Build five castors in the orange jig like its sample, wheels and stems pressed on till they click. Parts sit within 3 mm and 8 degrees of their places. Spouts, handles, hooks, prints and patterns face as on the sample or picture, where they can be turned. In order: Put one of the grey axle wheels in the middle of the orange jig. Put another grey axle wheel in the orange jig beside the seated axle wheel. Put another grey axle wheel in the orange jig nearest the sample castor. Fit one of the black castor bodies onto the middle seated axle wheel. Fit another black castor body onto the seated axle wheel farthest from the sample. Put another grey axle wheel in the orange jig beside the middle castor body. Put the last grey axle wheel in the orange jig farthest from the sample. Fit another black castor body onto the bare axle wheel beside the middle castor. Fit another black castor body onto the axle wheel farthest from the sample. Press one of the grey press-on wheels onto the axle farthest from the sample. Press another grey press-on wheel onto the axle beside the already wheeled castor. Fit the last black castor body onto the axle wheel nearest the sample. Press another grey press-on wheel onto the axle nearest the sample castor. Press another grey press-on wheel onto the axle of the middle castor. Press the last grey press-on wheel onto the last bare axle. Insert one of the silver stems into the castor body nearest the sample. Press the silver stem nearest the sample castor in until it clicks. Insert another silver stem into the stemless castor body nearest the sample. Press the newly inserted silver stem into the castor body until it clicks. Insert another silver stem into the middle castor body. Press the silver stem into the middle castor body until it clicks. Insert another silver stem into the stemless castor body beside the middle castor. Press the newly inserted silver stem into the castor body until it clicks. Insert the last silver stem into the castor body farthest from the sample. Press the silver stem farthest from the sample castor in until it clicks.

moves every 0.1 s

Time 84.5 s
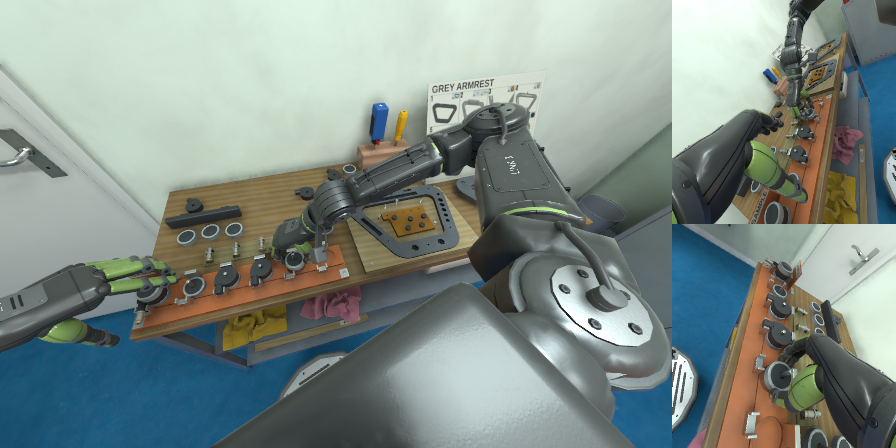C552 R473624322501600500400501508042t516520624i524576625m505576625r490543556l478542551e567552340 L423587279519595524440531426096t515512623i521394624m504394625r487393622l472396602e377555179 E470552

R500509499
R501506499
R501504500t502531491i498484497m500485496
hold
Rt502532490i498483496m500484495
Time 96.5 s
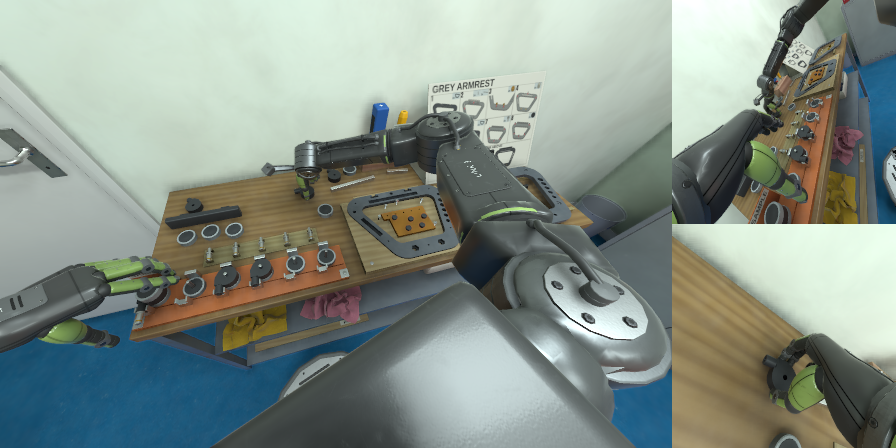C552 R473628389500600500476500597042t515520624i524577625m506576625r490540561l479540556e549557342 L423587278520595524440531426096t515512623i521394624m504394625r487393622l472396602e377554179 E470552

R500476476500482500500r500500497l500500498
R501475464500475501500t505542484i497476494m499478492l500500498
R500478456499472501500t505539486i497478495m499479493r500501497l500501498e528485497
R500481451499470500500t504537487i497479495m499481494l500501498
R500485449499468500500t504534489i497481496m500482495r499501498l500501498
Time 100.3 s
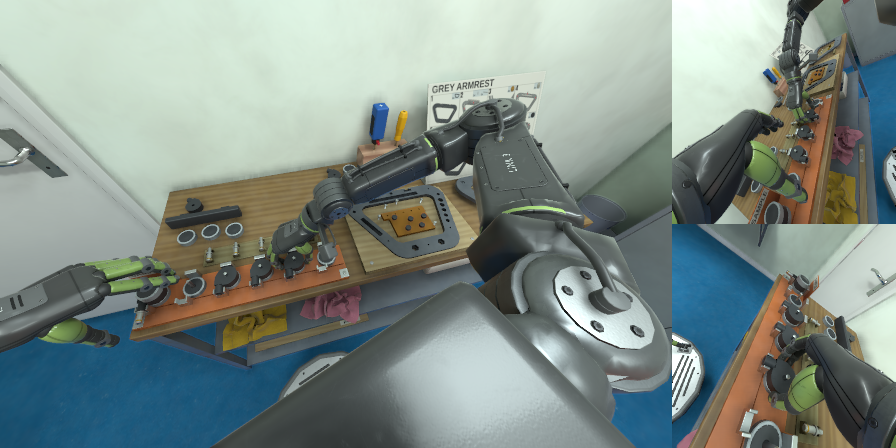C552 R472624320500600500401500488051t515514624i524580625m506580625r490543556l478542551e566550340 L423587279520595524440531426096t515512623i521394624m504394625r487393622l472396602e377554179 E470552

Rt500499500i500499500m500501500r500499505l500499504
Ri499497500m500498500r500499503l501497504
R501493501500501500500r500501505l501498505
R501483502500503500500t500501500r500499505
R504477511501511500500r500499505
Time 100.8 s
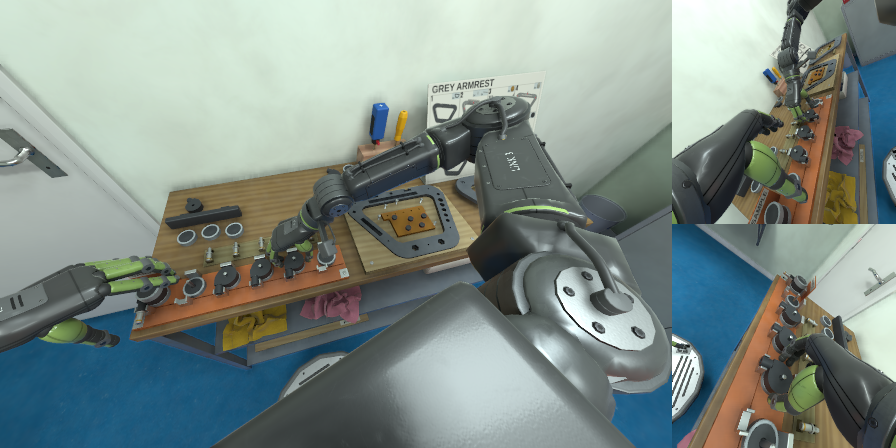C552 R472621321500600500401500490052t515513624i524580625m506580625r490541563l479539558e567549340 L423587279520595524440531426096t515512623i521394624m504394625r487393622l472396602e377554179 E470552

R508478528502521500500r500500502l500500502
R511484542503529500500t500497500i500503500m500503500r500500501
R513491549504533499500
R514497551504534498500t500498500
R514499552503533498500e501501500
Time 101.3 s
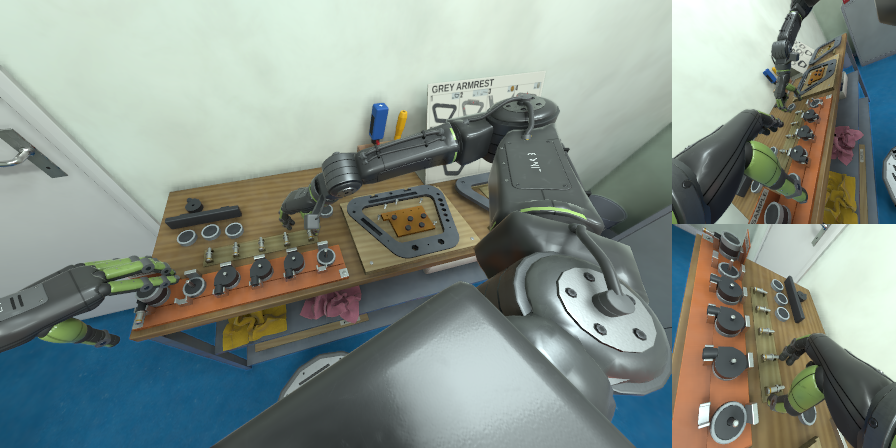C552 R478614342502600504409500540057t515511624i524582625m506582625r490540566l478539560e574548338 L423587279519595524440531426096t515512623i521394624m504394625r487393622l472396602e377554179 E470552

R514501552503533498500e496500502 Le500501499
R513503552504534498500e490501504
R513505551503534497500
R513503552503533497500
R513506552502533496500
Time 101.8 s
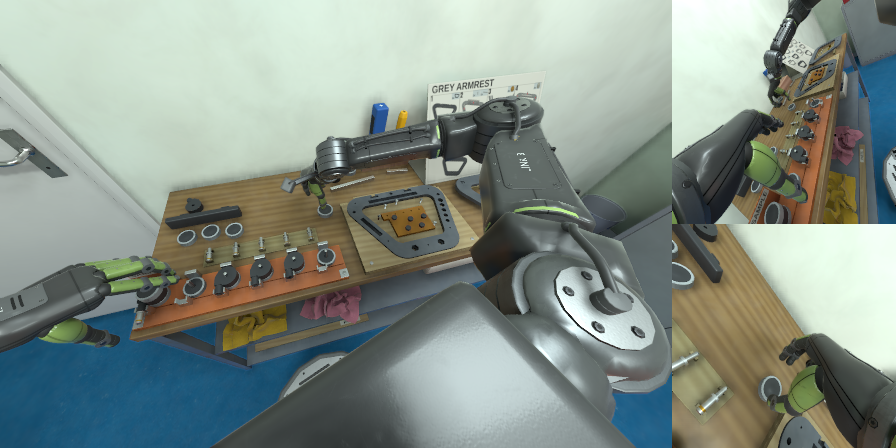C552 R485616371509600505450500586057t515511624i524582625m506583625r490540566l478539560e569549340 L423587279519595524440531426096t515512623i521394624m504394625r487393622l472396602e377554179 E470552

R513507552502533496500
R513507552502533496500e467504507
R513508551501533496500e462503506
R512508549501532497500
R511508546501529497500
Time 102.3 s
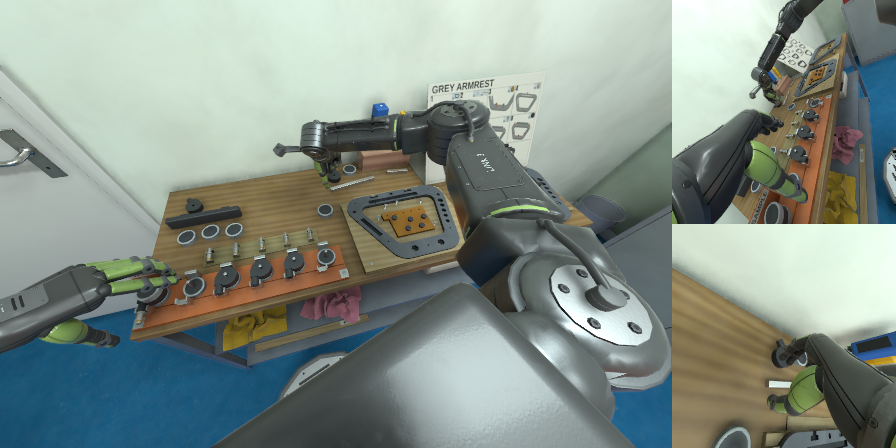C552 R492620399516599498509501600057t515511624i524582625m506583625r490540566l478539560e551553343 L423588278519595524440531426096t515512623i521394624m504394625r487393622l472396602e377554179 E470552

R509507539501525497500
R508507531500520497500
R505506521500514498500
R503502510501507499500
R501500502501502500500
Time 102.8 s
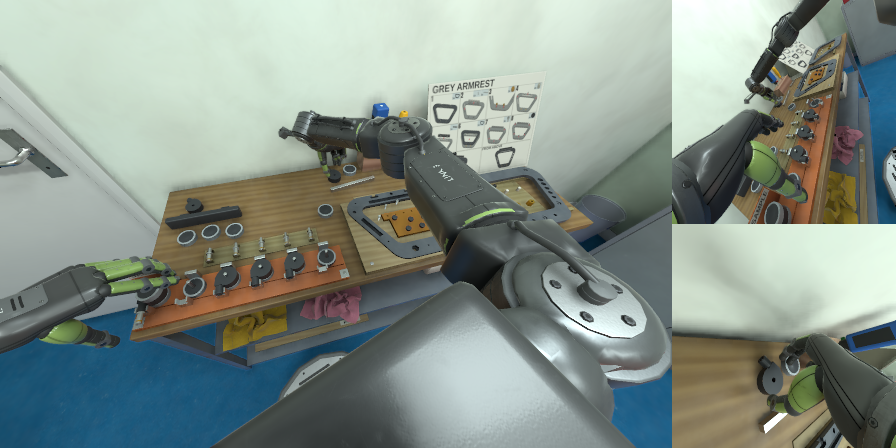C552 R496624413518598492541500591057t515511624i524582625m506583625r490540566l478539560e532558341 L423588278519595524440531426096t515512623i521394624m504394625r487393622l472396602e377554179 E470552

hold
hold
R500510499500500500500
R499520499
R500518499
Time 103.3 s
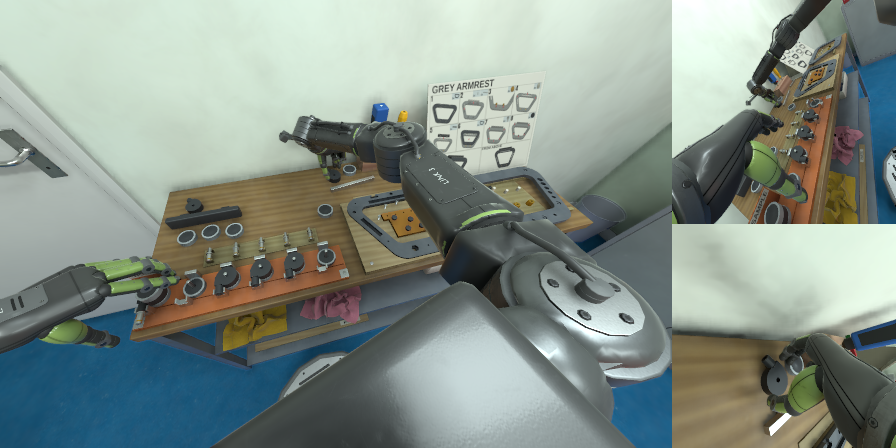C552 R495628413517598492541500591057t515511624i524582625m506583625r490540566l478539560e530561340 L423588278519595524440531426096t515512623i521394624m504394625r487393622l472396602e377554179 E470552

R501509500t500507500i500494500m500494500
Rt501505500i500498500m500498500
R501500499t501519497i499491499m500492498r500500498l501500498
R501499499t503533491i499483497m499484495r500500497l501500497
R501498499t504543484i498476495m499478493
